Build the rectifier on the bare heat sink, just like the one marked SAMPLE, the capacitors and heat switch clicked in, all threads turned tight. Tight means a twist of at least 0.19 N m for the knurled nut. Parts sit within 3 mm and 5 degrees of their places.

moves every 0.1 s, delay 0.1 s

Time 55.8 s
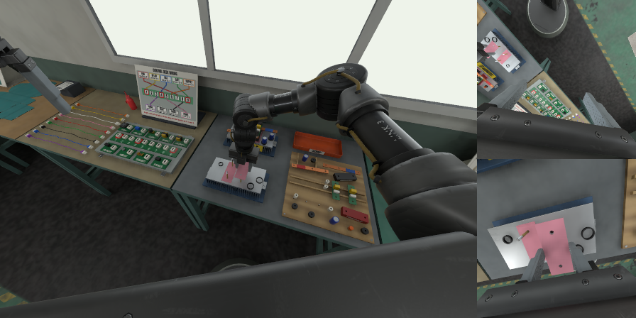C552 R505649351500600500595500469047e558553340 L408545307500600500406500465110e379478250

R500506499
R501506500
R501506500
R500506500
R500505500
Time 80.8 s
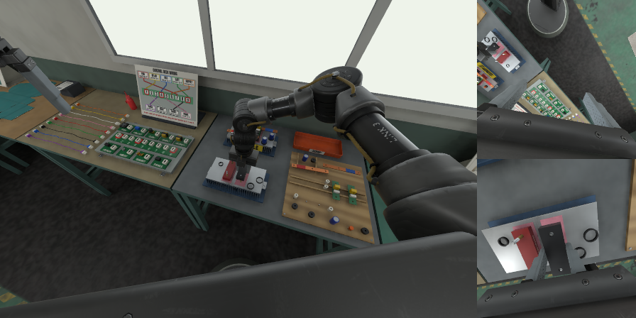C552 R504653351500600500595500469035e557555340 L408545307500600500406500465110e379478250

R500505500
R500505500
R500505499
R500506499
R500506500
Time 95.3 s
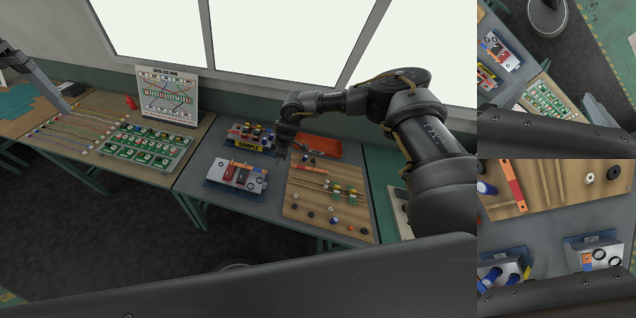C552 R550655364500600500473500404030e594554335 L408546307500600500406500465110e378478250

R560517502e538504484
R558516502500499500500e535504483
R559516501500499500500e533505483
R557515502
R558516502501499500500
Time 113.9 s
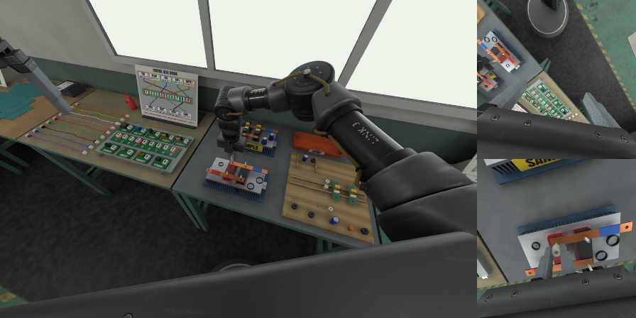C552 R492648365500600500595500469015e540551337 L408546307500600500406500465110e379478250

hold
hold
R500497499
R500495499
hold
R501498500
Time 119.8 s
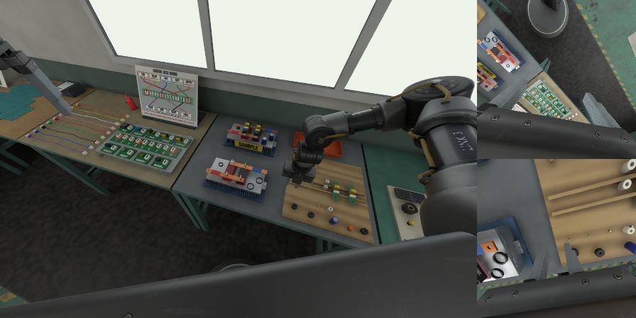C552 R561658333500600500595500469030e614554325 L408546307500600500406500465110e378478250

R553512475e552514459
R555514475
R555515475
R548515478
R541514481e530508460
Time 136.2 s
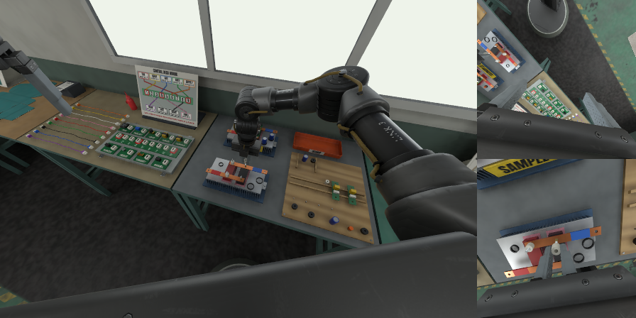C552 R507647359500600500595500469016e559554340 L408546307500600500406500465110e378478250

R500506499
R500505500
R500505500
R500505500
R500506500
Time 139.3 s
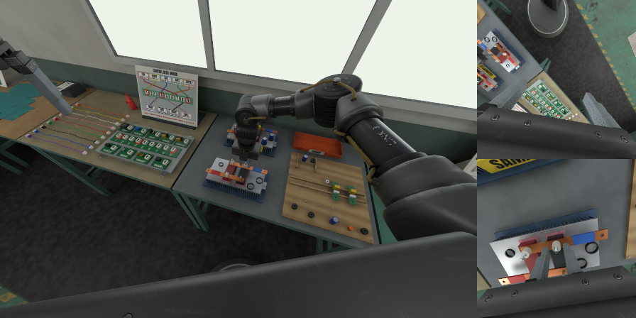C552 R508651359500600500595500470027e560555340 L408546307500600500406500465110e378478250

R537486496500488500500e533476499
R550498494499484500500
R555507494499482500503
R558513494500481500500
R557514495500480500500
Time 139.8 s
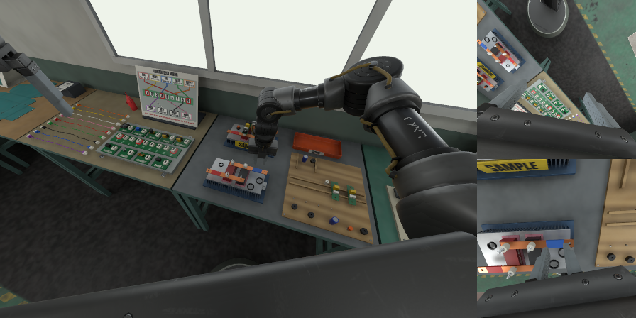C552 R528648357500600500600500494028e581550338 L408547307500600500406500465110e378478251

R556515494500481500500
R557515494500481500500
R556515494500481500500
R557515494500481500500
R557516494500481500500e542510480
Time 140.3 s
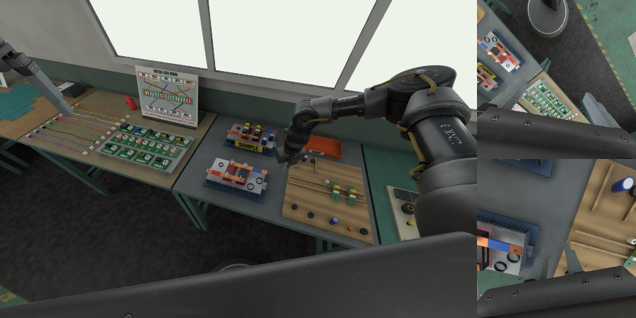C552 R556656354500600500596500527030e604552331 L408547307500600500406500465110e378478251

R557515494500481500500
R556515494500481499500
R556515494500480500500e537510473
R555516494500481500500e535512472
R556516494500481500500e533513471
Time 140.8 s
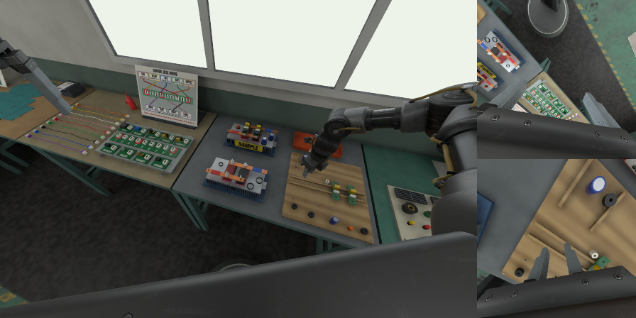C552 R585663351500600500582501557030e623557318 L408547307500600500406500465110e378478251

R549515495500483500500e525512476
R541513496500486500500e518508482
R529512498501490499500
R518510498501494499500
R507505500500497500500
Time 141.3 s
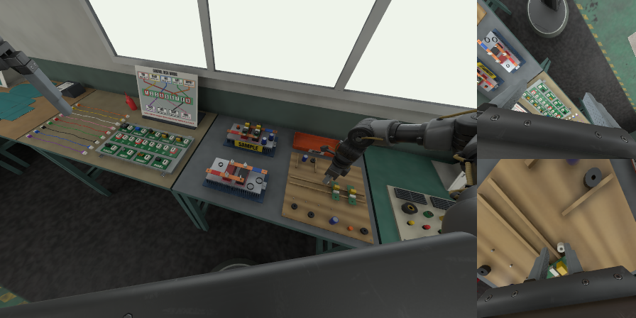C552 R605670349500600500566500575030e631560310 L408546307500600500406500465110e378478250

R503502499
hold
hold
hold
R500503500
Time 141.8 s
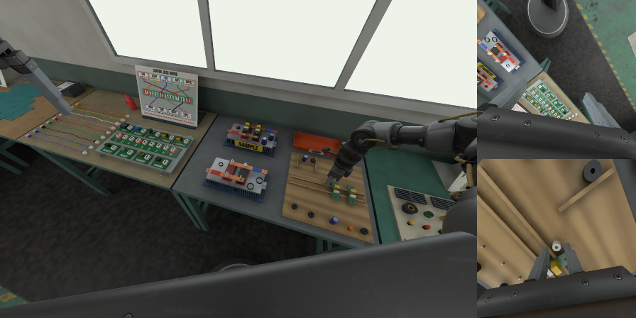C552 R607671349500600500565500576030e631561310 L408546307500600500406500465110e378478250

R500506500
R500508500
R500507500
hold
R500502499
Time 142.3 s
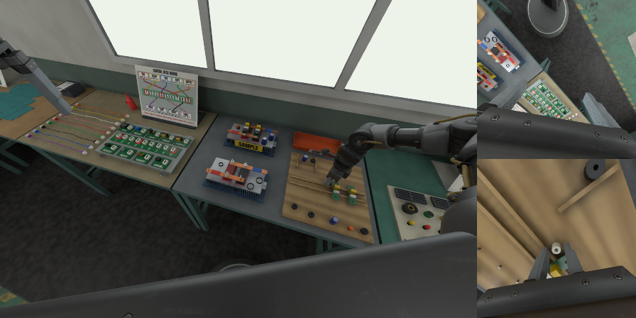C552 R607674349500600500565500576030e631562310 L408546307500600500406500465110e378478250

hold
R500501500500500500470
R500500500
hold
hold
hold
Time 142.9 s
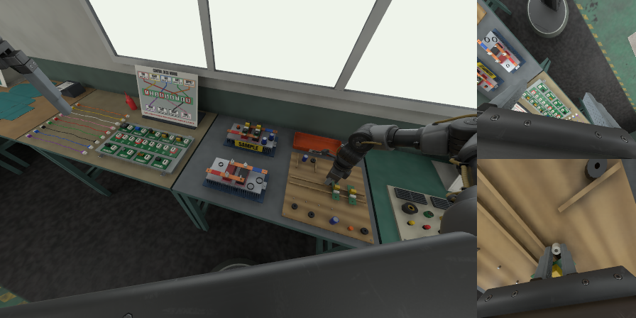C552 R607674349500600500565500576016e631563310 L408546307500600500406500465110e378478250

hold
R499497500
R498491500
R491483500500503500500
R480476499500507500500
R466474498500511500500
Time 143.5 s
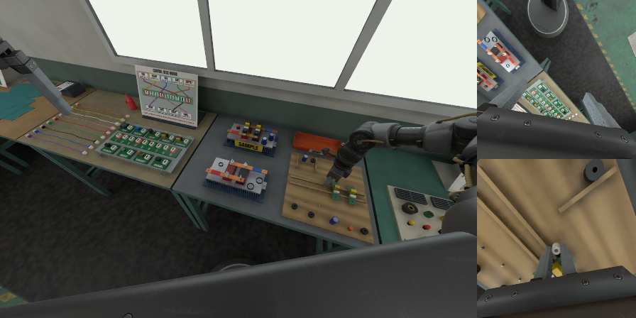C552 R604669349500600500567500574016e631560310 L408546307500600500406500465110e378478250

R454476497500514500500
R447481497500517500500
R445485497500518500500e474495524
R443487497500518500500
R444487497499518500500
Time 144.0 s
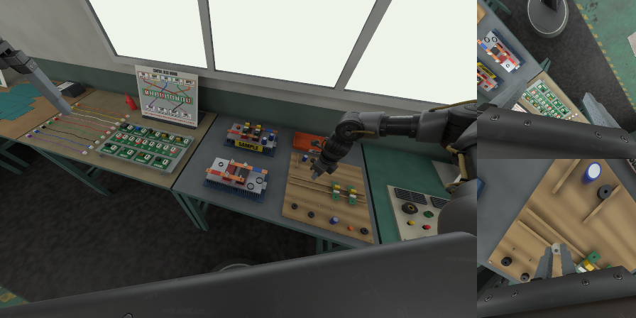C552 R581659347500600501584500554016e621557319 L408546307500600500406500465110e378478250

R444488496499518500500
R444488496500518500500
R443488496500518500500
R445488497500518500500
R445488497500518500500e455497520
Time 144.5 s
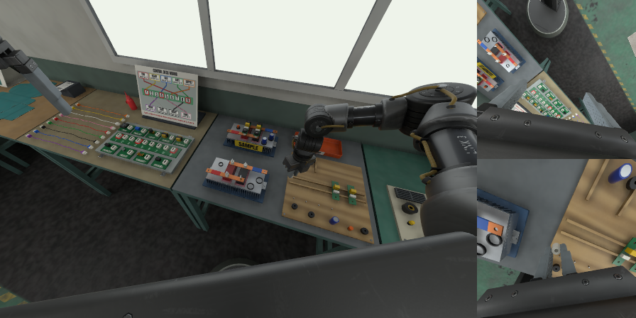C552 R553653346500600500597500526016e602557331 L408546307500600500406500465110e378478250

R444488497500518500500e451494519
R444488496500518500500e448488517
R443488496499518500500e446488514
R445488497500518501500e450490510
R444489497500518501500e448489508
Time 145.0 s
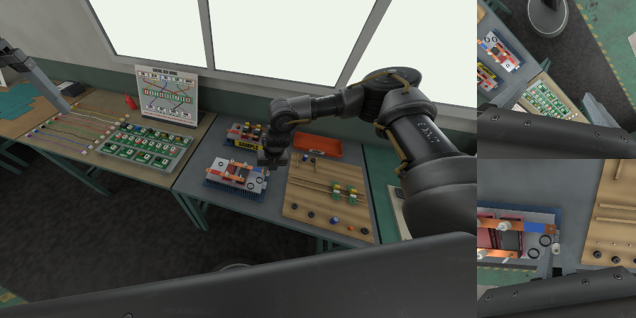C552 R525647344500600500600500495016e577552339 L408545307500600500406500465110e379478250

R450492497500516500500e449487504
R457495497500514500500
R468499497500510500500
R480502498500506501500
R491504500500503501500
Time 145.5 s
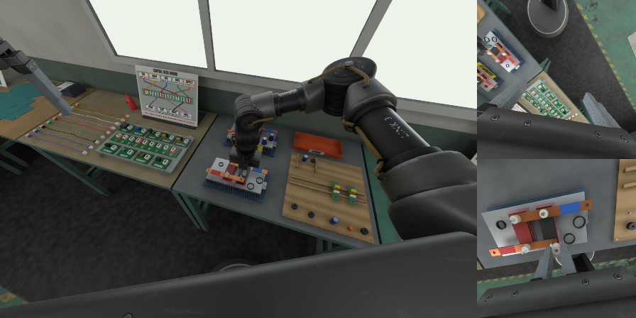C552 R504645343500600500596500471016e558550340 L408546307500600500406500465110e379478250

R497503500
hold
hold
hold
hold
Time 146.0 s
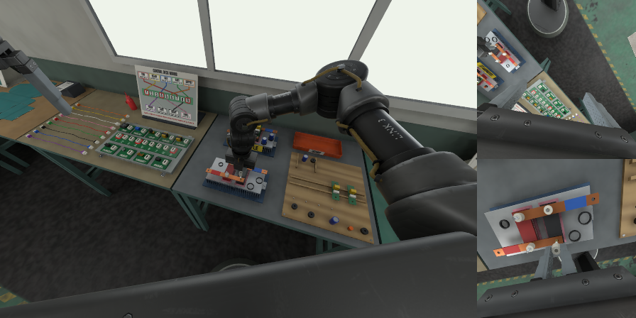C552 R502646343499600500595500470016e557551340 L408546307500600500406500465110e378478250

R501501499
R501502499
R500504499
R500505500
R500505500
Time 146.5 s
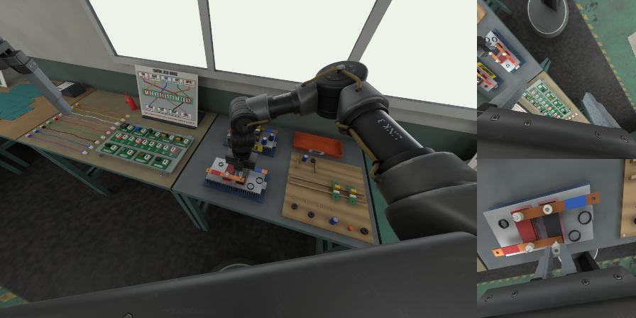C552 R502647342499600500595500470016e557552340 L408546307500600500406500465110e378478250

R500505500
R500505500
R500506500
R500505500
R500505500
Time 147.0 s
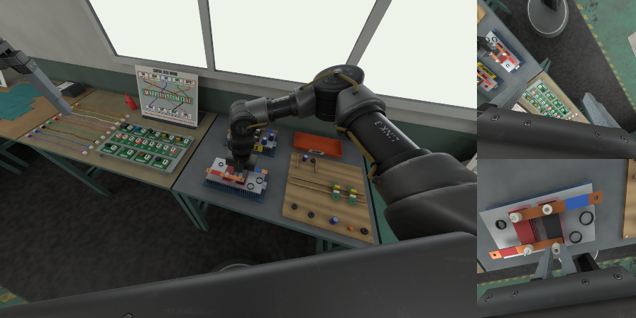C552 R502649342500600500595500470016e556554340 L408546307500600500406500465110e378478250

R500505500
R500506500
R500505500
R500505500
R500505499
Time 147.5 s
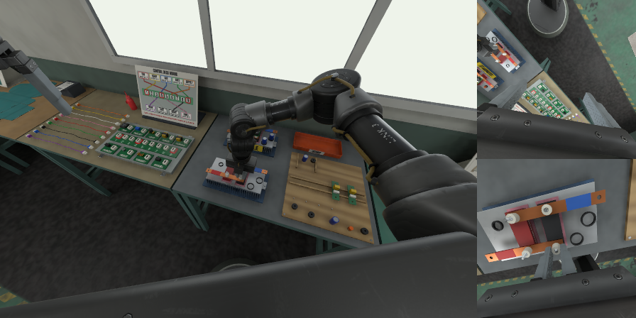C552 R502652342500600500595500470016e556556340 L408546307500600500406500465110e378478250

R500506499
R501506500
R501504500
hold
hold
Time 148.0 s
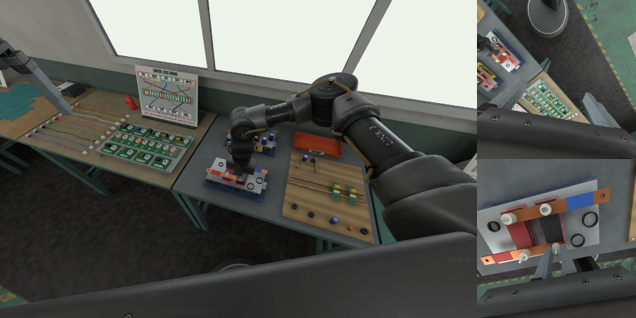C552 R502655342499600500595500470016e556558340 L408546307500600500406500465110e378478250

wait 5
R500500500500500500511
hold
hold
hold
hold
R500495500
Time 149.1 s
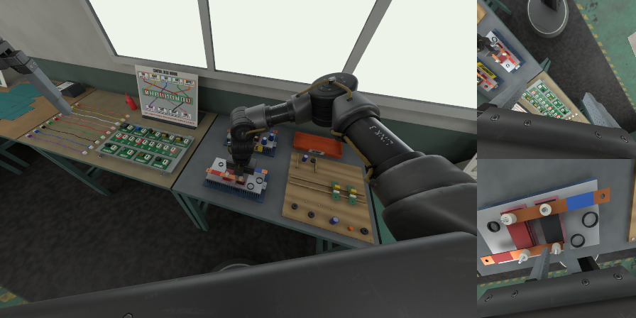C552 R502655342500600500595500470027e556558340 L408546307500600500406500465110e378478250

R501489500
R505481500
R511476499
R526479499
R542489498500500499500
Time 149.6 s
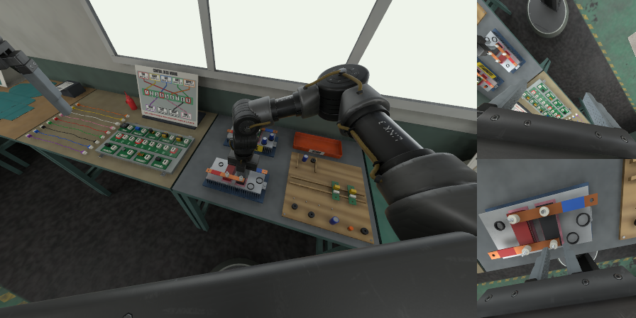C552 R507646342500600500595500470027e562552340 L408546307500600500406500465110e379478250

R552499498
R555506497500500500515
R556510497e552503493
R555511497e550501490
R555510498e550503486
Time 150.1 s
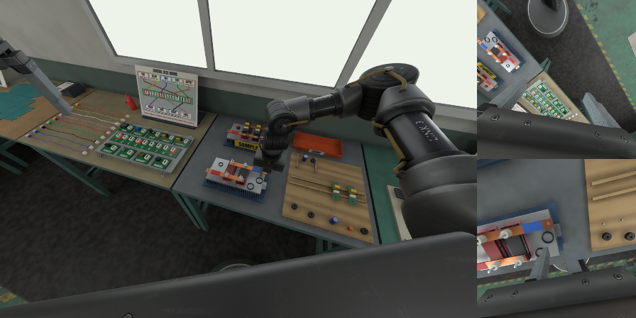C552 R533648341500600500595500470041e587552337 L408546307500600500406500465110e378478250

R556511497e550504483
R556512497e548506480
R556511498
R556512498
R555511497
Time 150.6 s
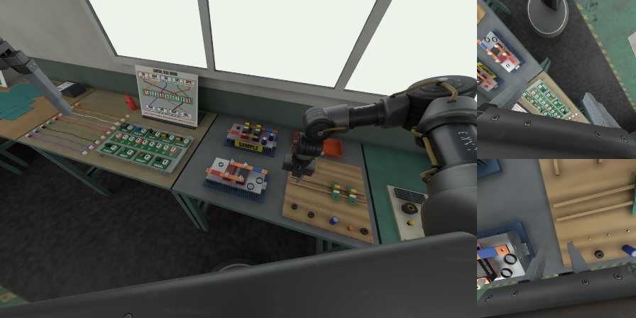C552 R561654340500600500595500470042e612554326 L408546307500600500406500465110e378478250

R555512497
R555511498
R556511498e534501470
R556511498e531500470
R555512497e528502470
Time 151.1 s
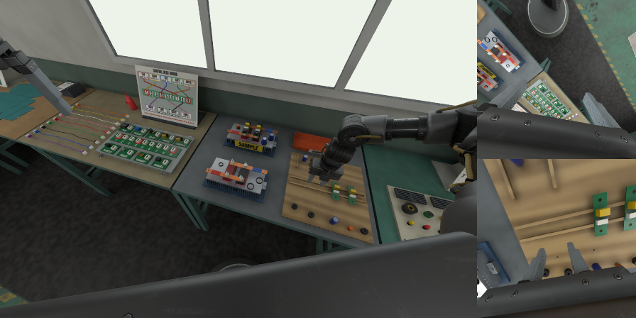C552 R589660339500600500595500470042e631556311 L408546307500600500406500465110e378478250

R553512497e525503471
R547511498
R539511498
R527509499
R516507499
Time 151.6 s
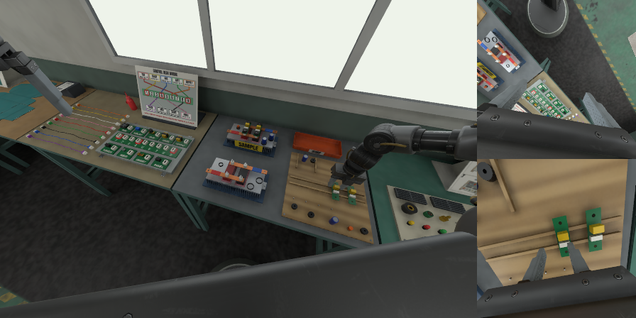C552 R610666338499600500595500470042e640558300 L408546307500600500406500465110e378478251

R507504500
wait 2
R500500500
hold
R500503500
R500510500
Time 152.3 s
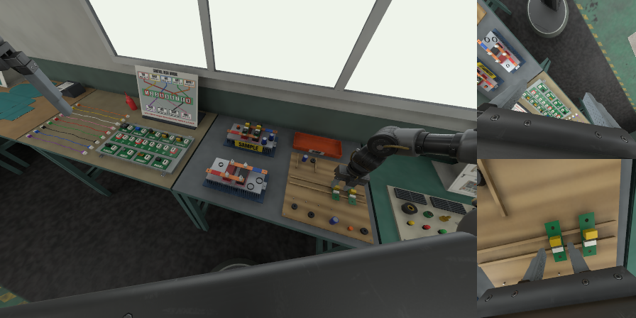C552 R612667337500600500595500470042e640558299 L408546307500600500406500465110e378478250

R500517500
R500519500
R500516500e497512502
R500510500e499509500
R500505500
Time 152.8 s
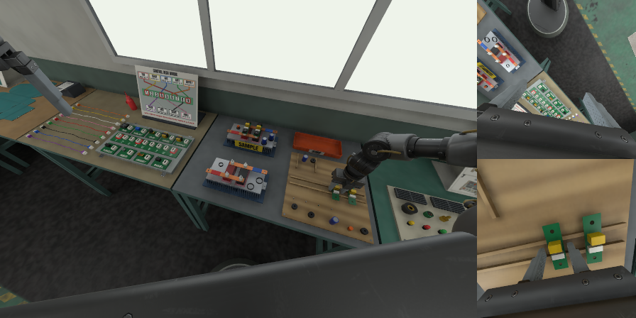C552 R612675337500600500595500470042e638563301 L408546307500600500406500465110e378478250

hold
hold
R500499500500500500460
R500500500500500500460
R500500500500500500460
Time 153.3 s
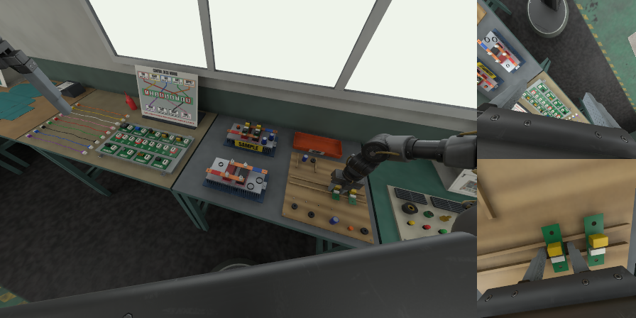C552 R612675338500600500595500470030e639563301 L408546307500600500406500465110e378478250

R500500500500500500490
R499500500500500500490
R496496500500500500490
R492491501
R479486503
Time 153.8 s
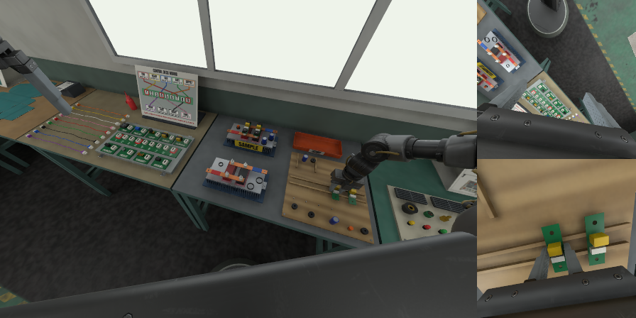C552 R611673338500600500595500470029e638563301 L408546307500600500406500465110e378478250

R465483505
R452482507
R446483509
R443485509
R442486509e465497534
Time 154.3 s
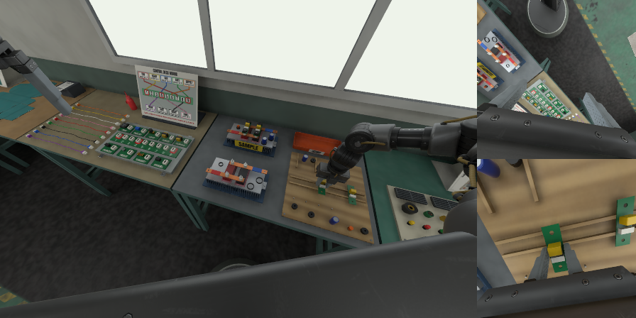C552 R588665341500600500595500470029e629561312 L408546307500600500406500465110e378478250

R442486508e463495533
R442485508
R443486508
R442486509
R442486509
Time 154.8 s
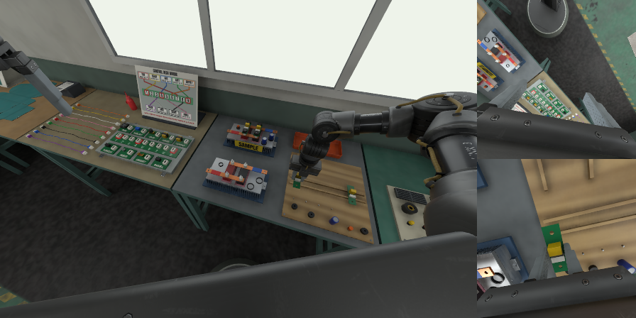C552 R559659345500600500595500470029e609560327 L408546307500600500406500465110e378478250

R442486509e451493524
R442486508
R442485508
R443485508
R443486509
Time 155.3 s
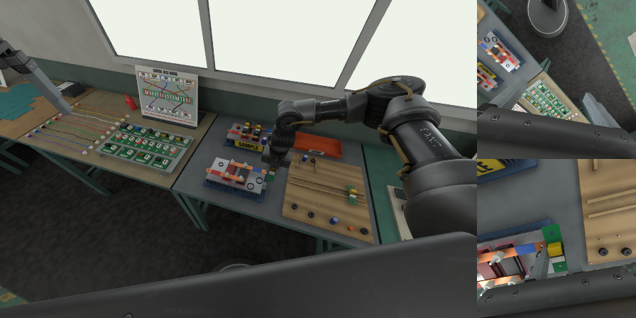C552 R531651350500600500595500470029e584557337 L408546307500600500406500465110e378478250

R442486509
R442486508e441484506 Le500500500
R443488508e441482503
R442490509e440486499
R449497508e448499495
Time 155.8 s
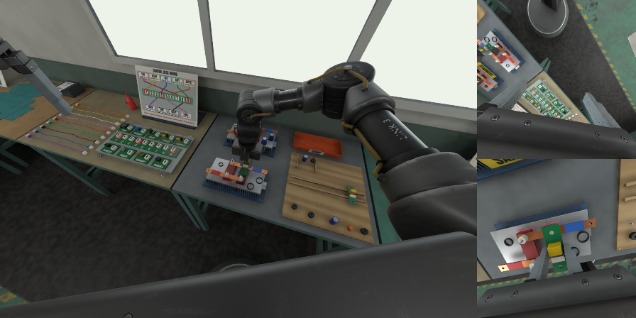C552 R502645354500600500595500470029e555551340 L408546307500600500406500465110e378478250

R458504506
R474510504
R487512502
R497509501
R500504500
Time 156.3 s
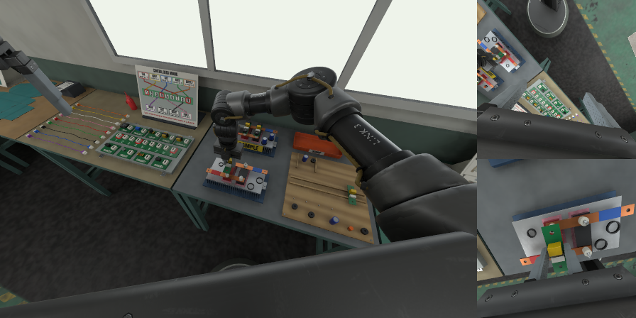C552 R489649356500600500595500470029e541555337 L408546307500600500406500465110e378478250

hold
hold
hold
hold
R501501500
R501503500
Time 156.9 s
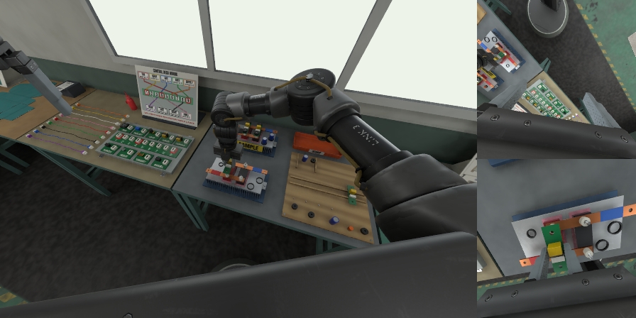C552 R489649356500600500595500470029e542555337 L408546307500600500406500465110e378478250

R501505500
R500505500
R500506500
R500506500
R500506500
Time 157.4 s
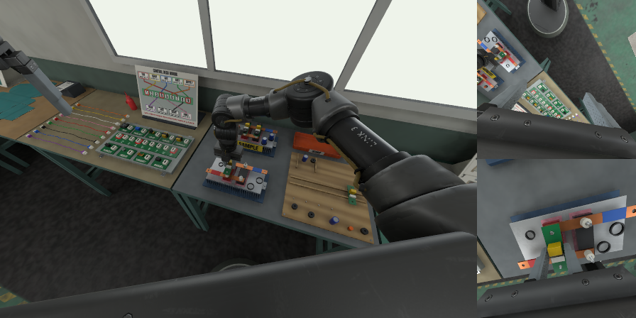C552 R489652356500600500595500470029e541557337 L408546307500600500406500465110e378478250

R500506500
R500506499
hold
R500501500
R500500500
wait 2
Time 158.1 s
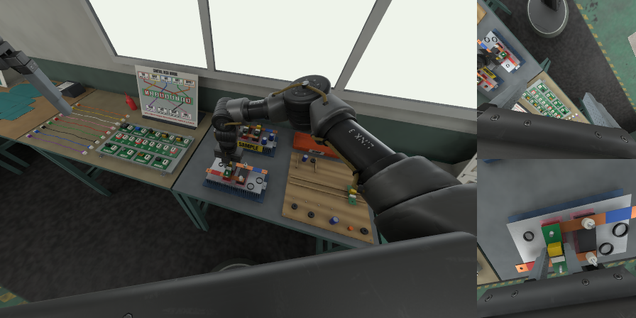C552 R489654356500600500595500470029e541558337 L408546307500600500406500465110e378478250

hold
hold
hold
R500500500500500500510
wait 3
R500497500
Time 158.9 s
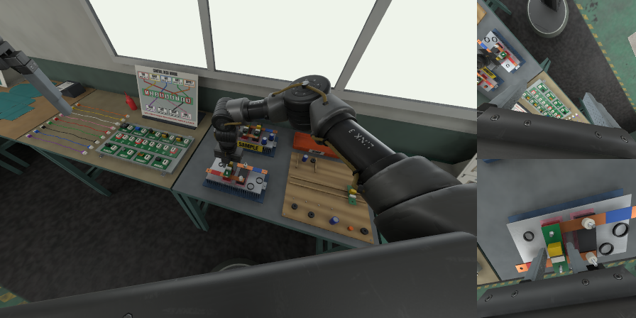C552 R489654356500600500595500470039e541558337 L408546307500600500406500465110e378478250

R500491500
R502483500
R507475499
R517474497
R534479494e536480506 Le500500500
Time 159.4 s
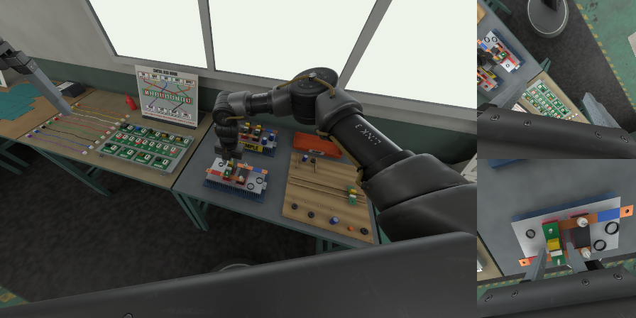C552 R492645356500600500595500470039e546552338 L408546307500600500406500465110e378478250

R548491492e546481505
R557500490e552486503
R559507490
R559509490
R559511490499500500503
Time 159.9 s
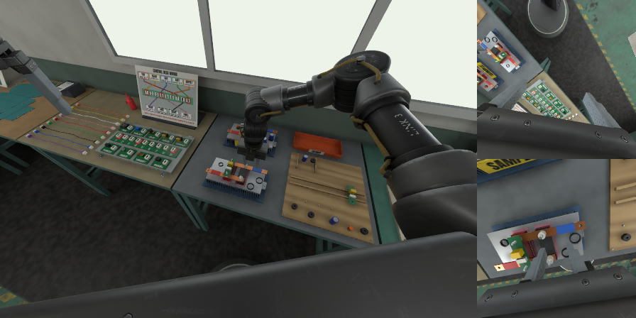C552 R519645351500600501595500470039e571548340 L408546307500600500406500465110e378478250

R558510489
R559511489
R560511489
R559511490e551501482
R558510490
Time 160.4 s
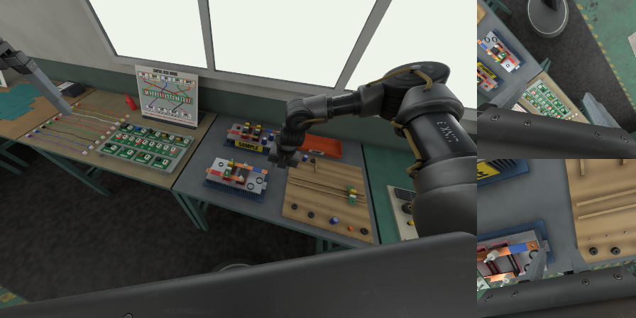C552 R548650346499600500595500470042e599550333 L408546307500600500406500465110e378478250

R559510490
R559510489
R559510490
R558510490
R557510490
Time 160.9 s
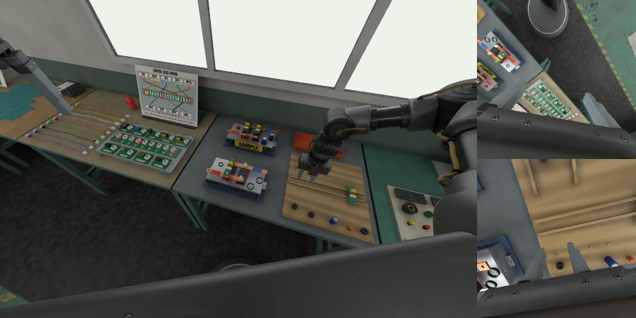C552 R577655341499600500595500470042e623552319 L408546307500600500406500465110e378478250

R558510490
R559510490
R559510490
R559511489
R557511489
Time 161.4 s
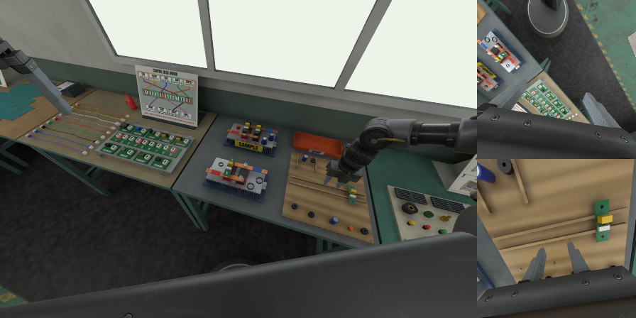C552 R606660336499600500595500470042e640554300 L408546307500600500406500465110e378478250

R554511491e520509468
R548510492e516508472
R538510493
R524508496
R513507498
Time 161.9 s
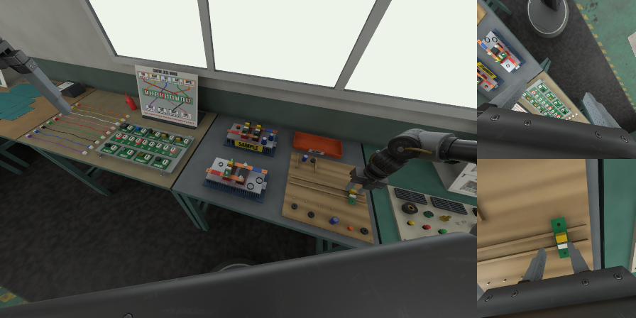C552 R628666332499600500595500470042e646557289 L408546307500600500406500465110e378478250

hold
hold
hold
hold
R500508500
R500516501
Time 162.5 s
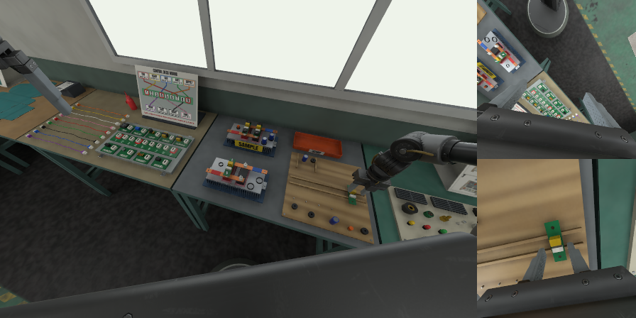C552 R629667332500600500595500470042e647558289 L408546307500600500406500465110e378478250

R500520500
R500517501
R500511499
R499506500
hold
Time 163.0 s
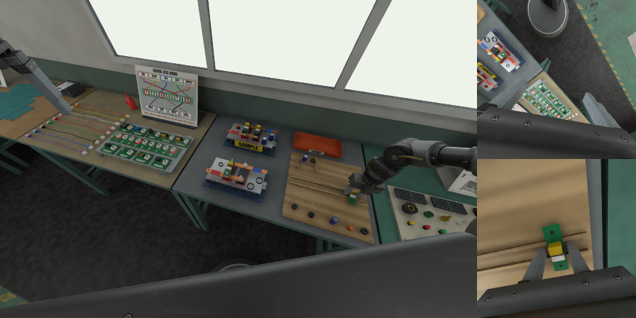C552 R629675332500600499595500470042e645561292 L408546307500600500406500465110e378478250

R500500500
hold
R500500500500500499460
R500500500500500500460
R500500500500500500460
